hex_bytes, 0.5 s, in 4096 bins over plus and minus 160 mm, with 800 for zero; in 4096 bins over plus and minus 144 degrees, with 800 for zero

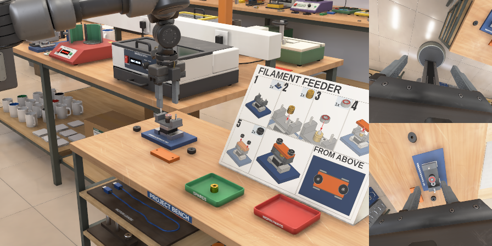R -56 468 1395, 0 100 0, 75 1 66, 51. L -460 263 1511, 0 100 0, 73 0 -68, 110. Base. Camera 596, 0 36 93, 100 1 0

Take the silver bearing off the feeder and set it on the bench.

818826855800800800893800800800800800800000800800800
